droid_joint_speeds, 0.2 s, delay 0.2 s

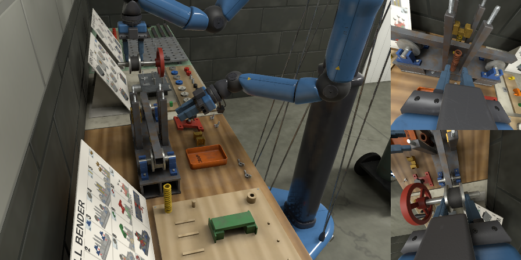R joints -5 38 79 0 -115 -86, 641 -169 335, 4 0 -100, 100 1 4, 41. L joints -43 -7 92 -53 -46 69, 504 2 173, 87 -2 -49, 1 -100 4, 28. Torso joints 845. Base. Camera 693 954 758, -21 -80 -56, -97 24 1

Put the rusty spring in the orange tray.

[0.01, 0.01, -0.02, 0.00, 0.01, 0.00, 0.99, 0.00, 0.01, -0.01, 0.00, 0.00, 0.00, 0.70, 0.000, 0.000, 0.000, 0.00]
